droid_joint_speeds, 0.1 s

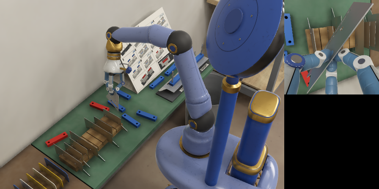R joints 19 19 12 94 21 82 -61, 467 33 223, -17 45 -88, 69 69 22, 0, tips 0 -8 145, 4 3 146, -5 3 146. Torso joints 516. Base. Camera -226 1026 1379, 34 -63 -70, -88 -47 -1

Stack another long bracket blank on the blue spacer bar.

[0.33, 0.05, -0.15, 0.12, 0.36, 0.18, 0.01, 0.74, 0.000, 0.000, 0.000, 0.000, 0.000, 0.000, 0.000, 0.000, 0.000, 0.000, 0.000, 0.000, 0.00]
